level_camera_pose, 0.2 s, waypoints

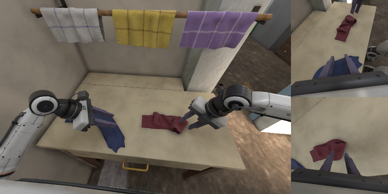R 201 487 257, -25 95 18, 77 31 -56, 43. L -159 461 258, 52 82 23, 41 0 -91, 44. Base. Head 6 49. Camera 1339, 0 75 66, 100 0 0
R550622314475595518577531444043 L460615315552582523541500409044 B500500500 E500500

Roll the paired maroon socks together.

R550624315476596516578529444046
